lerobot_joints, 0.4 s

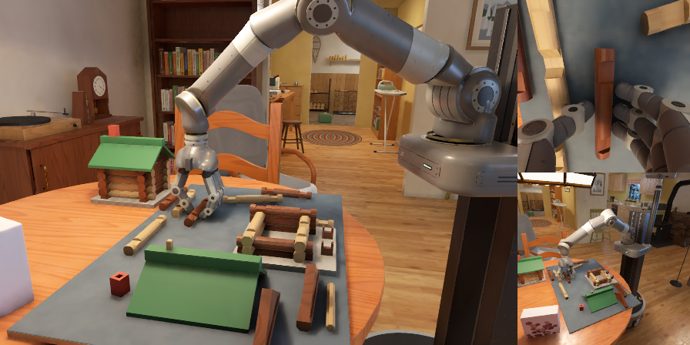R joints -13 58 -38 84 26 61 139, 676 -132 37, 0 0 -100, -97 25 0, 25, tips 0 -25 176, 30 23 178, 0 23 178, -30 23 178. Torso joints 731. Base. Camera 566 832 404, -6 -96 -27, -100 5 2
{"j1.pos": -12.6, "j2.pos": 58.4, "j3.pos": -38.1, "j4.pos": 84.4, "j5.pos": 25.7, "j6.pos": 60.9, "j7.pos": 139.1, "grip.pos": 16, "thumb_x.pos": 0.0, "thumb_y.pos": -25.0, "thumb_z.pos": 176.3, "index_x.pos": 30.3, "index_y.pos": 23.2, "index_z.pos": 178.3, "middle_x.pos": 0.0, "middle_y.pos": 23.0, "middle_z.pos": 178.1, "ring_x.pos": -30.3, "ring_y.pos": 23.0, "ring_z.pos": 178.3, "t1.pos": 731.1, "forward.pos": 0.0, "left.pos": 0.0, "turn_left.pos": 0.0}

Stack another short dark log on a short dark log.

{"j1.pos": -12.4, "j2.pos": 58.8, "j3.pos": -38.1, "j4.pos": 83.7, "j5.pos": 25.5, "j6.pos": 61.3, "j7.pos": 139.1, "grip.pos": 4, "thumb_x.pos": 0.0, "thumb_y.pos": -17.3, "thumb_z.pos": 174.3, "index_x.pos": 30.3, "index_y.pos": 18.3, "index_z.pos": 177.7, "middle_x.pos": 0.0, "middle_y.pos": 18.4, "middle_z.pos": 177.3, "ring_x.pos": -30.3, "ring_y.pos": 18.6, "ring_z.pos": 177.6, "t1.pos": 731.1, "forward.pos": 0.0, "left.pos": 0.0, "turn_left.pos": 0.0}
